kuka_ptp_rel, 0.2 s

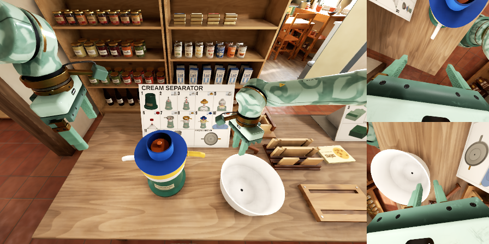R joints 112 39 -120 107 -103 88 -69, 431 -201 155, -16 -4 -99, 95 26 -17, 29. L joints 127 59 -105 124 145 -111 24, 387 249 314, 0 0 -100, -97 -25 0, 99. Torso joints 322. Base. Head 0 46. Camera 153 0 579, 70 0 -72, 0 -100 0

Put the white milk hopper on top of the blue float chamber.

R: PTP_REL {A1 -1.21, A2 0.27, A3 -0.14, A4 -0.33, A5 -0.28, A6 -1.03, A7 0.30}
L: PTP_REL {A1 0.01, A2 -0.13, A3 0.00, A4 -0.02, A5 0.02, A6 0.02, A7 0.08}
